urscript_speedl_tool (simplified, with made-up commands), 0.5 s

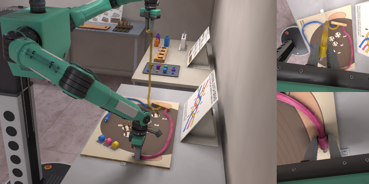R 40 867 1160, 1 100 -1, -21 -1 -98, 24. L 82 422 1745, 0 100 0, 81 0 -58, 17. Base. Camera 882, 2 42 91, 100 -5 0

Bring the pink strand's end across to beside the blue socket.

right: speedl(in_tool([0.001, -0.017, -0.044, 0.01, -0.02, -0.02]), a=5)
right: rq_move(255)
left: speedl(in_tool([0.000, 0.000, 0.000, 0.00, 0.00, 0.00]), a=5)
left: rq_move(255)
set_base([0.000, 0.000, 0.000])
